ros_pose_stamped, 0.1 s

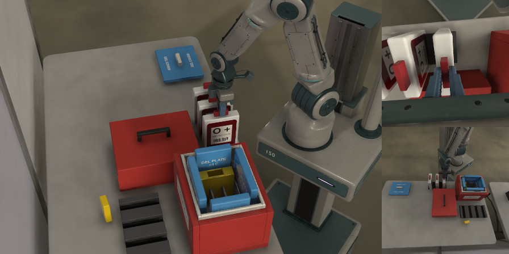R 152 -279 187, 0 -1 -100, 64 77 0, 12. Base. Camera 1238 435 1391, -56 -44 -70, -61 79 -1
pose: {position: {x: 0.1520, y: -0.2787, z: 0.1870}, orientation: {x: 0.338, y: 0.941, z: -0.003, w: 0.001}}
gripper: {position: 0.0116}
base: {forward: 0.0000, left: 0.0000, turn_left: 0.000}

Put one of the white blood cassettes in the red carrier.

pose: {position: {x: 0.1520, y: -0.2787, z: 0.1890}, orientation: {x: 0.338, y: 0.941, z: -0.003, w: 0.001}}
gripper: {position: 0.0000}
